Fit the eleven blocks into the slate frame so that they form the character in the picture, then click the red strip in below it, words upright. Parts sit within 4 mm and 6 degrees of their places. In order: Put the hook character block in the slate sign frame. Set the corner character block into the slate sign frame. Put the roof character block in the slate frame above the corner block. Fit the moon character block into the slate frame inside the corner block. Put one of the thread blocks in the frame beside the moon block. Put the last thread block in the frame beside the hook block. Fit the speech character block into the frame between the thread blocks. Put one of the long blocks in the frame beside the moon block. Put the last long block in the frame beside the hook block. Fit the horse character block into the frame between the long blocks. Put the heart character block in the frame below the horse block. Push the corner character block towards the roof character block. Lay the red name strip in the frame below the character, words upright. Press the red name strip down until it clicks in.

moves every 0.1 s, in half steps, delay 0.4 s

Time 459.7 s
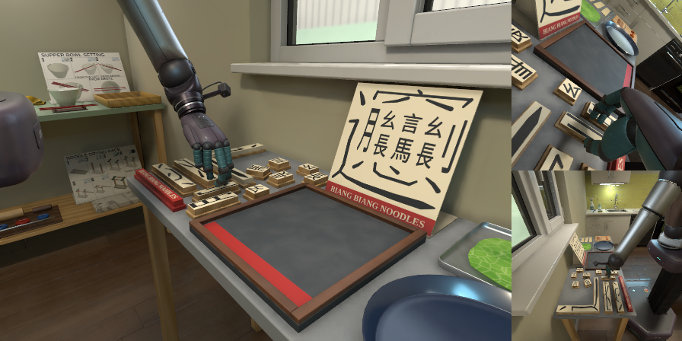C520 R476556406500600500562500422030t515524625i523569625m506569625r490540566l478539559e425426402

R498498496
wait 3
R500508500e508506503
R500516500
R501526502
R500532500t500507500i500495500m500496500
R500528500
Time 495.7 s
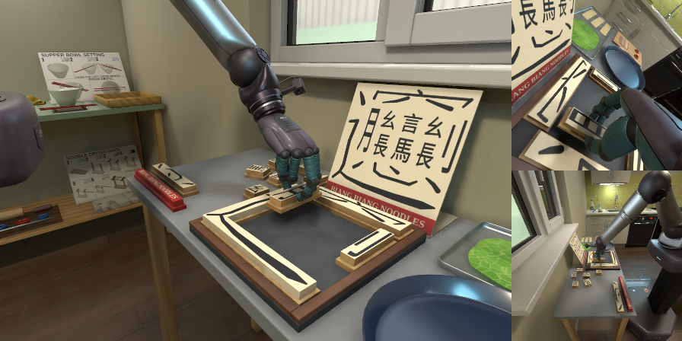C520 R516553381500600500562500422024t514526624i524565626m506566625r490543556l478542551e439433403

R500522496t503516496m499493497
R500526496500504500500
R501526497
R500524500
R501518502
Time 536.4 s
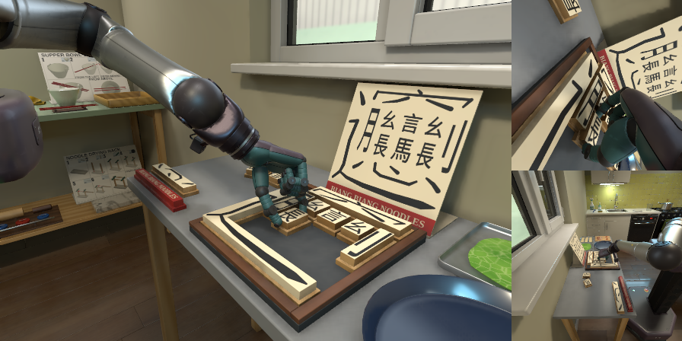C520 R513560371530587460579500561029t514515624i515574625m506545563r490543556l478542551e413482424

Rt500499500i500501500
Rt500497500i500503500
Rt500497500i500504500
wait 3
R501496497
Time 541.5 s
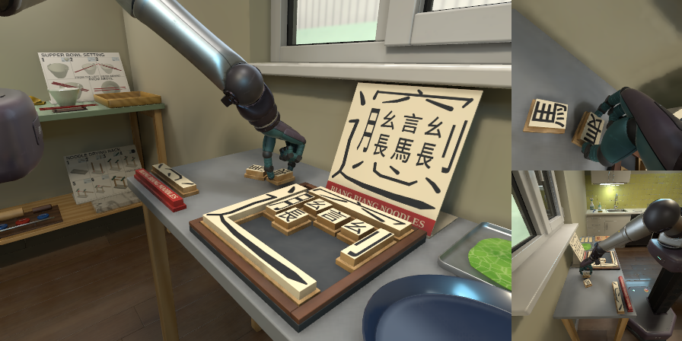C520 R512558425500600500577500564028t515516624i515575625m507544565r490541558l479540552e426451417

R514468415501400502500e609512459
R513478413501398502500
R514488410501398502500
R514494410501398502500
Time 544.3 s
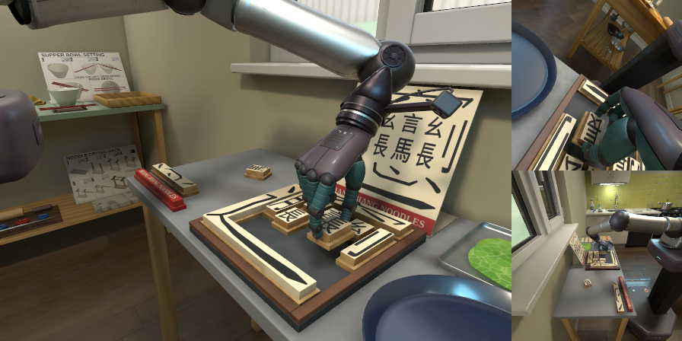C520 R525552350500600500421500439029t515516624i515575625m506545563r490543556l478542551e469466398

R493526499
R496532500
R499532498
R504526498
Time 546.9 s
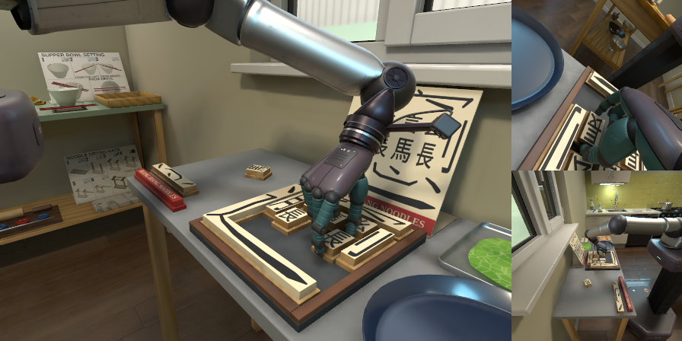C520 R527559352500600500421500439035t517512624i516581626m506545563r490543556l478542551e471471397

R463458602500538500500m500500505l500500503
R456474626500548500500r500499505l500500503
R449486640501554502500m500501502r500499503l500500502
R447494645501556502500r500500502
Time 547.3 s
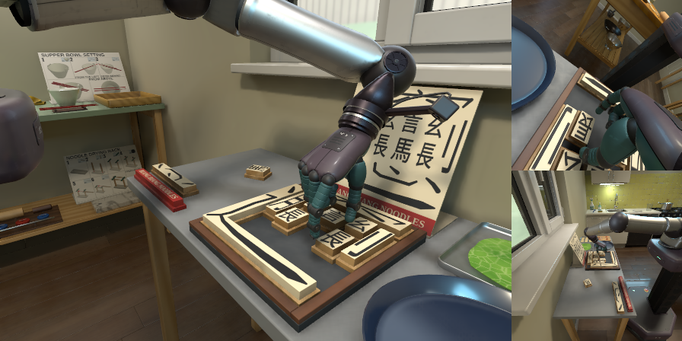C520 R525552357500600500417500445040t516509624i516584626m506543570r490541560l478540555e469466398

R446498648501558502500r500500501
R446498648503558501500l501500501
R445498648503558501500
R445498648503558501500
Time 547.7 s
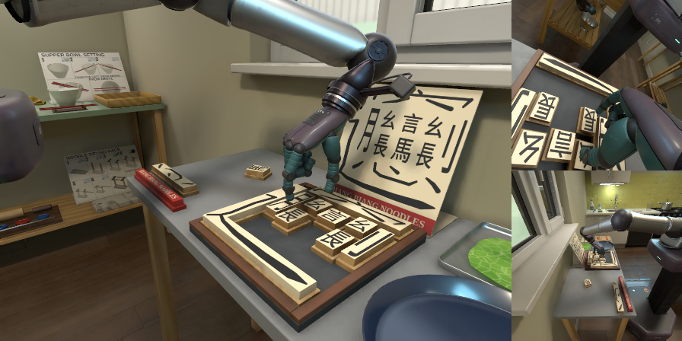C520 R518549378500600499405500470040t515509624i516585626m506544574r490540565l478540558e464463402

R445500650501558502500l500499501
R447504649502558499500
R448510647502558499500
R451522634502554499500
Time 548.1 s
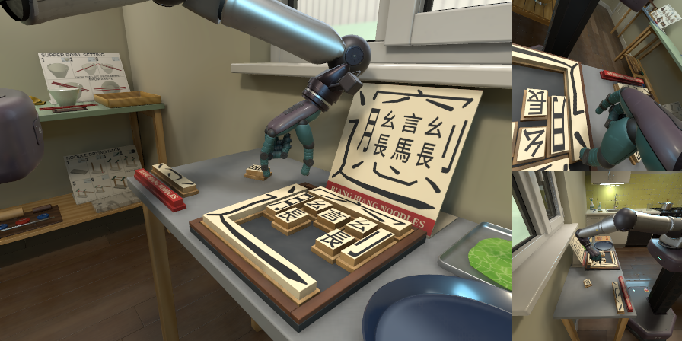C520 R510549402500600500400500501040t515509624i516585626m506544574r490540566l479540559e458461406

R456534617503546501500
R468538585503534501500
R479534556503522501500
R489522529502514499500
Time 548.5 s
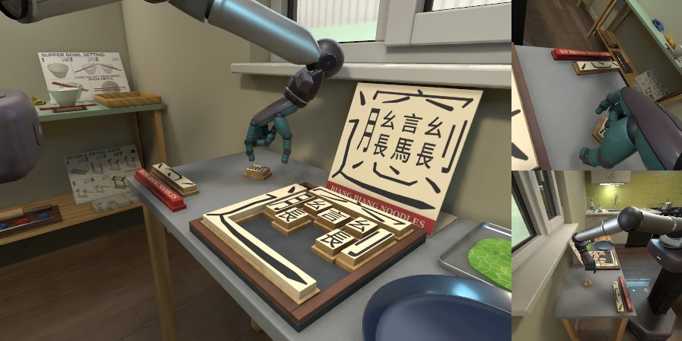C520 R502550426500600499405501532040t515509624i516585626m506544574r490540566l478539560e452460410

hold
hold
hold
hold
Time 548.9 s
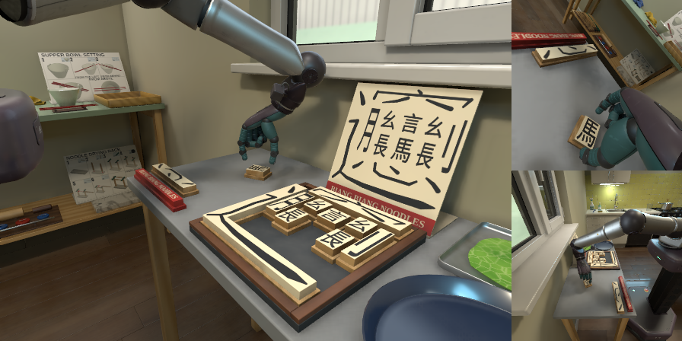C520 R498556437500600500411500546040t515509624i516585626m506544574r490540566l478539560e449462412

hold
R502506495500498500500
R503516497
R505526496
R503530497t500505500i500496500
R501526497
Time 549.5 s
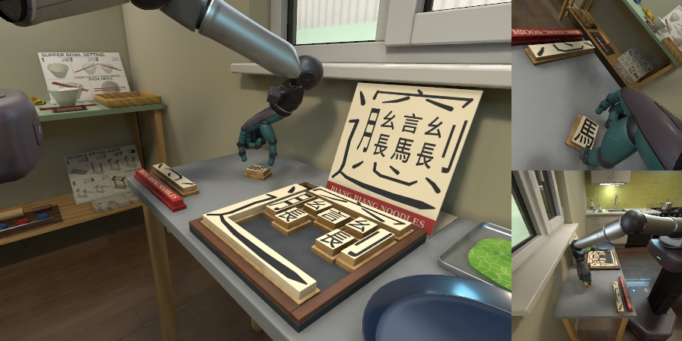C520 R498557438500600500412500547040t515509624i516585626m506544574r490540566l478539560e449462412

R501520497t500505500i500496500
Rt500504500i500495500
R499504498i499495500
Rt500503500i500495500
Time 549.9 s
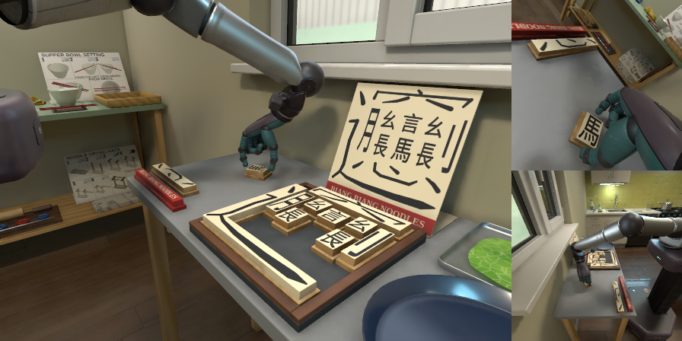C520 R498561438500600500411500546036t515512624i516582626m506544574r490540566l478539560e450466412

Rt500504500i500499500
Rt500503500i500496500
Rt501508499i501492499m500500498r500500498l500500498
Rt501512498i501486497m500500497r500500497l501500497
Rm500500497
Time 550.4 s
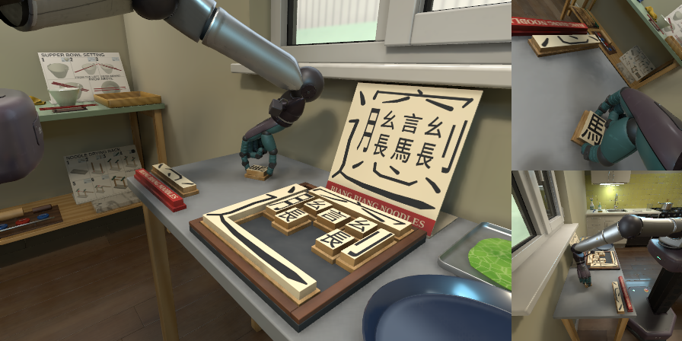C520 R498563438500600500411500546030t515515624i515577626m506544574r490540566l478539560e451467412

Rt500514498i501486498m500500497r500500497l501501497
Rm500500497r500500497
R501496497m500500497l501500498
R501486497t501514498m500500497r500500497l500500498
R502474495500502500500
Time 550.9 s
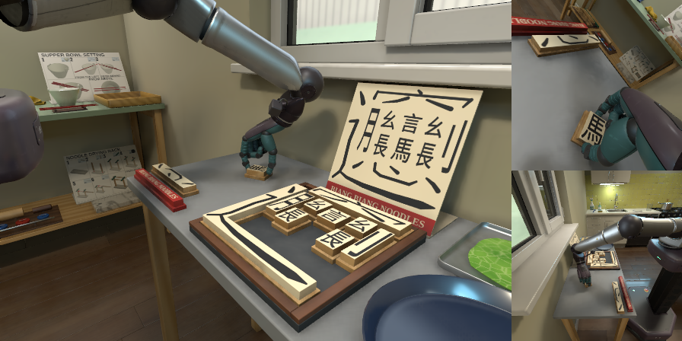C520 R498563438500600500411500546028t515516624i515575625m507544570r490540563l479539556e451467412

R502454481500512500500m500500497r500501497l500500498
R507438462500526500500
R515430432500548500500m500500497l500501498
R524430403500568500500m500501498r499501498e492426482
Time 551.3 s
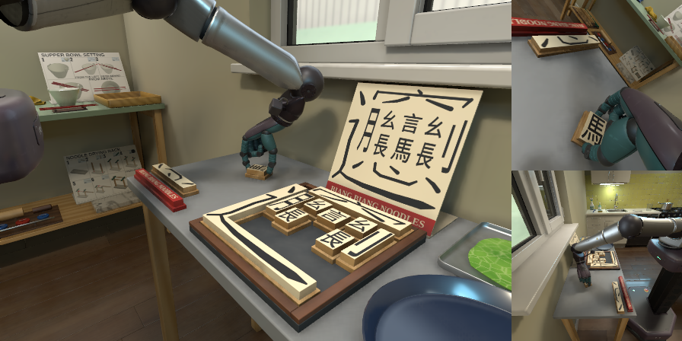C520 R499561438500600500411500546028t515516624i515575626m507544567r490540559l479540554e451466412

R529446381501584502500
R532462369500592500500
R533478364500598500500r500502499l500501499
R534488362500600500500
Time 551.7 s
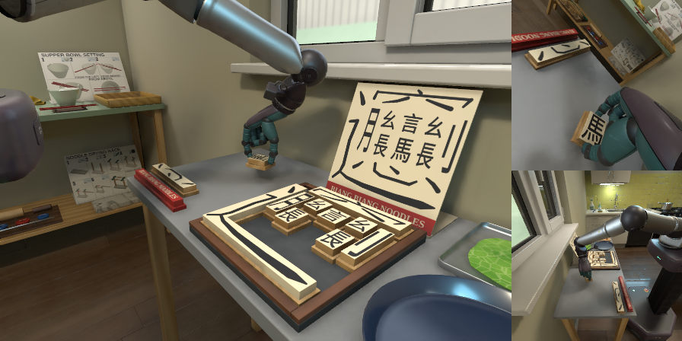C520 R501551429500600500424500564028t515516624i515575626m507544564r490541557l478541552e449455410

R533494360500600500500
R534498357500600500500e526474471
R534498357500600500500e525480473
R535500359500600500500
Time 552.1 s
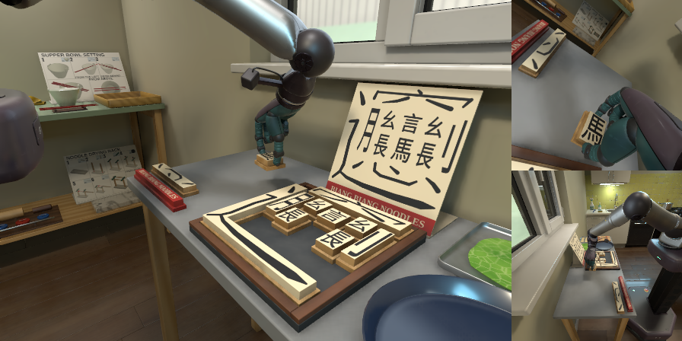C520 R506547408500600500466500594029t515516624i515575626m507545563r490543556l478542551e450446405

R533502360500600500500
R533506360498600501500
R530516372498592501500e530508480
R525528390497580499500
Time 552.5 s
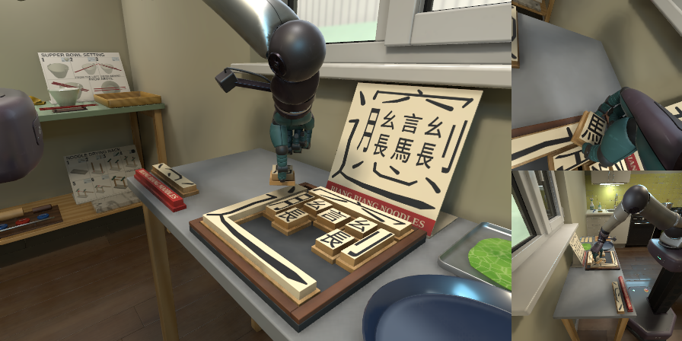C520 R511546386500600501521500598029t515516624i515575626m507545563r490543556l478542550e454442400

R518532419497558499500
R511530447499538498500
R505520472
hold
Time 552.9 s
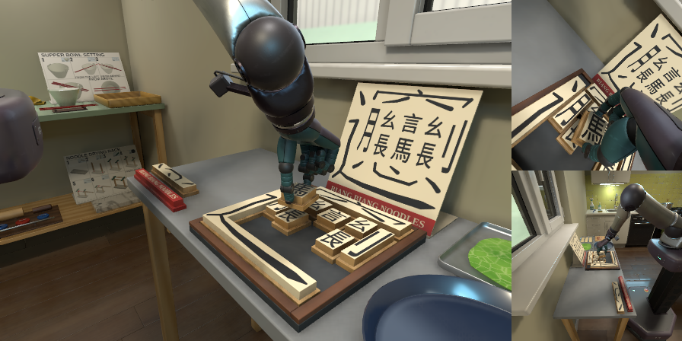C520 R516549366499600500567500574029t515516624i515575626m507545563r490543556l478542550e460442396

hold
hold
hold
hold
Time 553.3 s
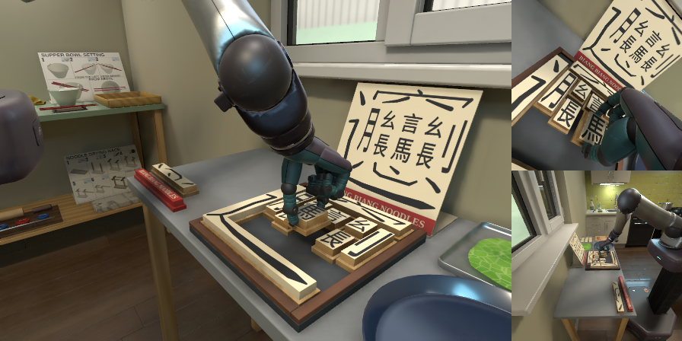C520 R518553359500600500578500562029t515516624i515575626m507545563r490543556l478542550e463445395

hold
R500500500
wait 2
R496506502500502500500
R497514503
R495524504
R497532503
R501530502
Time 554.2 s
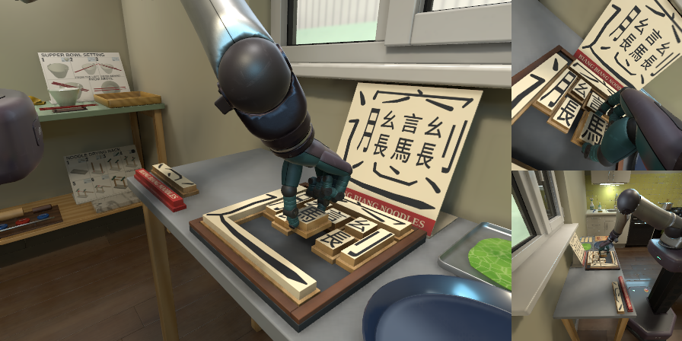C520 R518553359500600500578500562029t515516624i515575626m507545563r490543556l478542550e463445395

R505526502
R510516507
R513508509
R513502509
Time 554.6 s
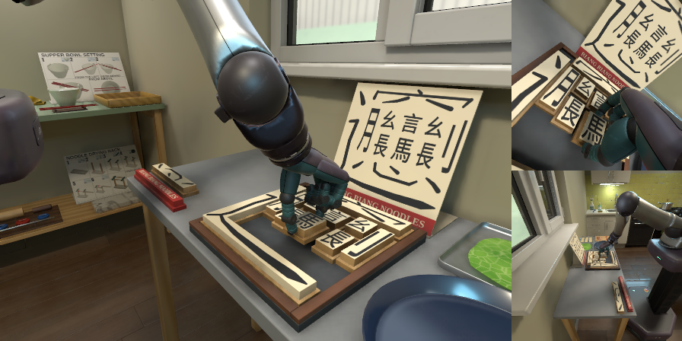C520 R518558360500600500579500562029t515516624i515575626m507545563r490543556l478542550e464448396

R510500508
R507500506
hold
hold
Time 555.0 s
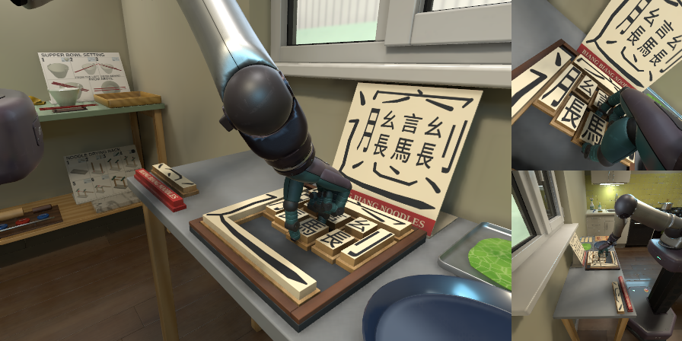C520 R520560361500600500579500561029t515516624i515575626m507545563r490543556l478542550e465450396

hold
Rt501511499i501490499
Rt500504500i500497500
Rt500499500i500501500
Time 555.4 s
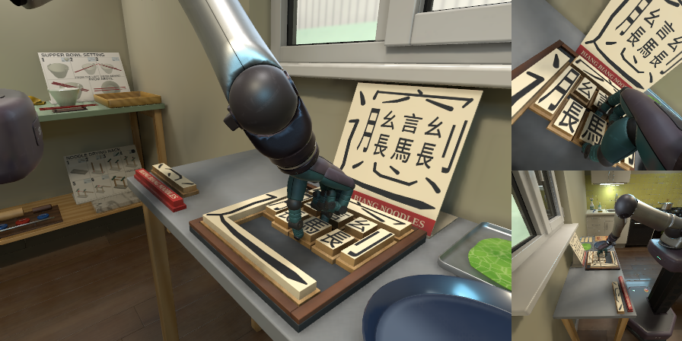C520 R521560362500600500579500562029t515516624i515575626m507545563r490543556l478542550e465449396

Rt500497500i500503500
Rt500496500i500505500
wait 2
Rt500501500i500503500m500500501
R499498498t500501500
R499488498i500503500e494498505
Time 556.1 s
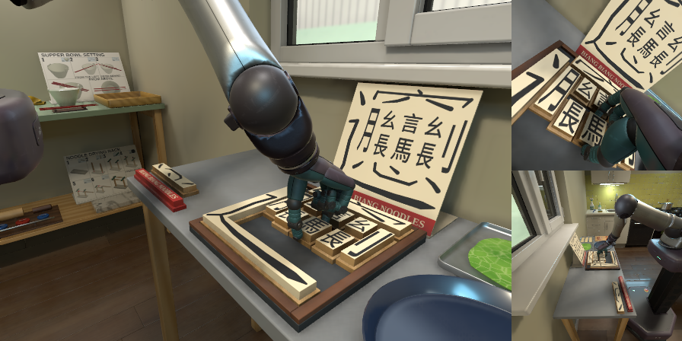C520 R521560362500600500579500562035t515512624i515579626m507545563r490543556l478542550e465450396

R498476501t500506500i500496500m500499511r500497511l501497509
R489458509500488500500t500505500m500499510
R476446520500474500500t500505500
R457448535500450500500i500497500r500500502
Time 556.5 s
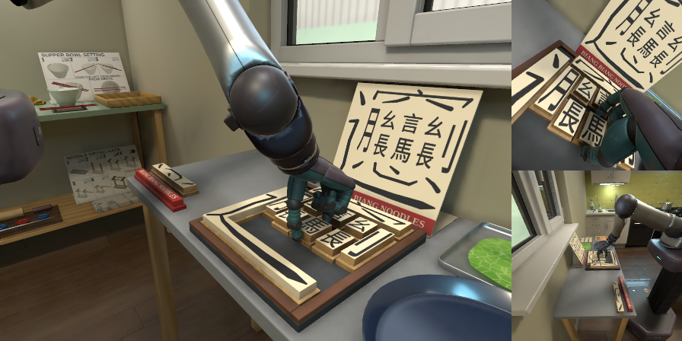C520 R521560362500600500579500562036t515512624i515580626m507545564r490543556l478542550e464450396

R441458549500430500500t501507499i501492499m500500499r500500499l500501499e474472505
R428472559500414500500t500501500i500496500m500500501r500500499l500501500e476486511
R421484567501406502500i500501500r500500501e475494518
R418492570501402502500r500500501l500500501e474500521
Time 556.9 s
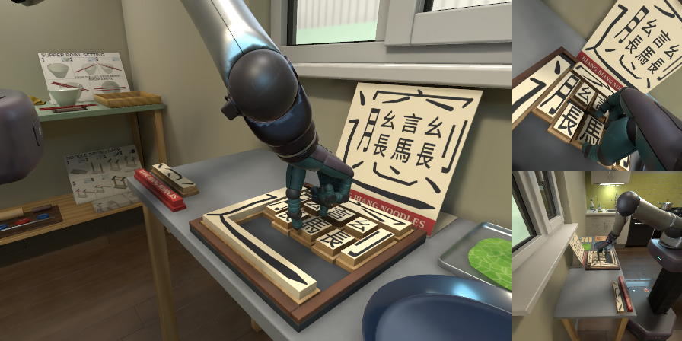C520 R519553364500600500574500568028t515517624i515577626m507544574r490540566l479539559e461444397

R416498571501400502500e471504524
R414500572501398502500e465508529
R413500570501398502500
R413500570501398502500
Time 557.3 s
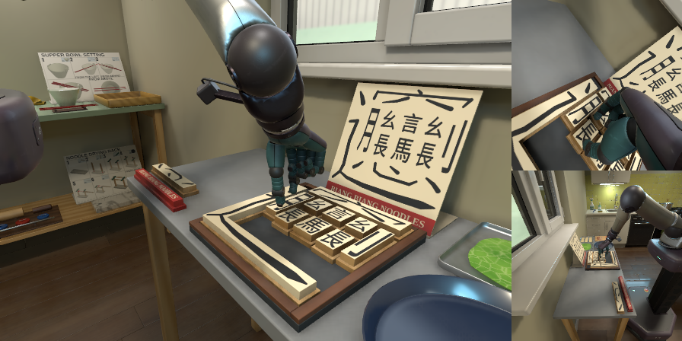C520 R508549374501600499536501593025t515519624i515574626m507544574r490540566l478540559e456442399

R414498572501398502500
R416498571501400502500
R416498571501400502500e431506536
R416500571501400502500e424508537
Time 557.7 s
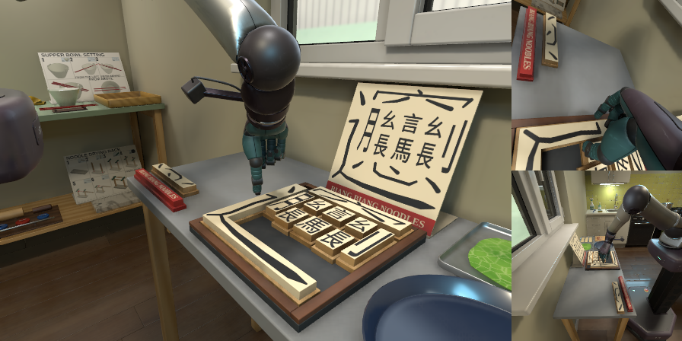C520 R494549386501600499481501598026t515518624i515575626m507544575r490540566l478539560e450443404

R416500571501400502500e418512537
R416500571501400502500
R416498571500400500500
R415498569500400500500
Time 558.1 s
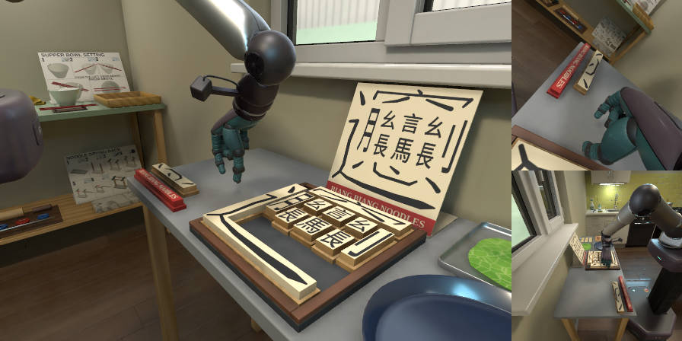C520 R481549397500600500432501573026t515518624i515575626m507544575r490540566l478539560e439443410

R415500569500400500500
R416506571501400502500
R418512570500400500500
R422524566500406500500
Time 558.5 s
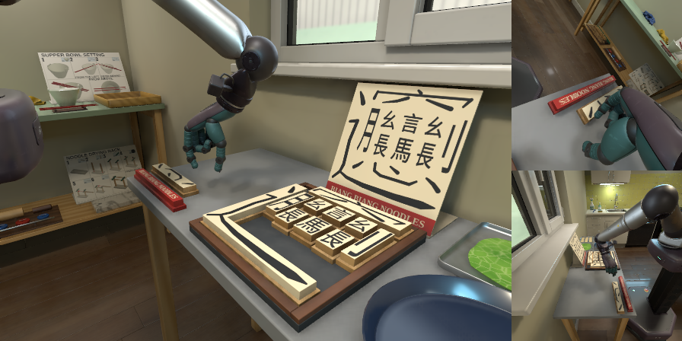C520 R468549409500600500403500526026t515518624i515575626m507544575r490540566l478539560e425444415

R432534558500418500500
R447536544500438500500
R466532527500460500500
R482520513500478500500
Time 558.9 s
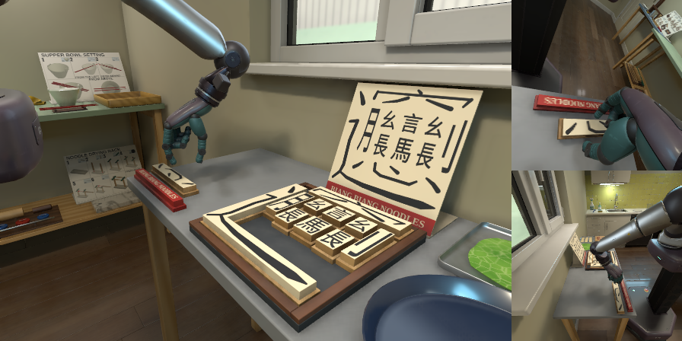C520 R454550421500600500404500471026t515518624i515575626m507544575r490540566l478539560e410446417

R491510504
hold
hold
hold
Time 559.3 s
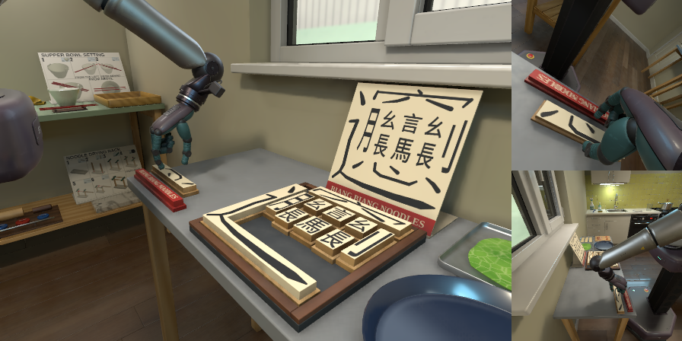C520 R446556428500600500419500441026t515518624i515575626m507544575r490540566l478539560e404450419

hold
R501506497
R501516497
R503524497e501524508
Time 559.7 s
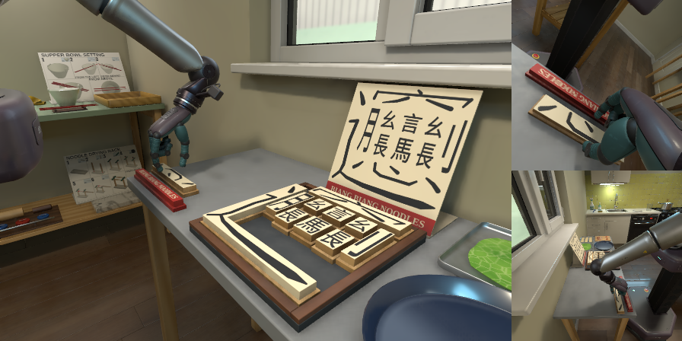C520 R446557429500600500421500439026t515518624i515575626m507544575r490540566l478539560e403451419

R501528497t500506500i500494500
R500524496
R500516496t500506500i500494500
R500510496t500505500i500493500
Rt500504500i500493500
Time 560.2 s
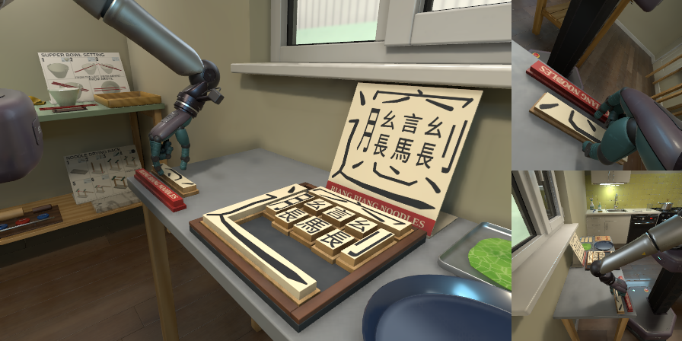C520 R446560428500600500421500439025t515519625i515574626m507544575r490540566l478539560e404454420

Rt500501500i500499499
Rt500506499i501492498m500500499r500500499l501500499
Rt501513497i502486496m500500497r500500497l501500497
Rt502518495i503481495
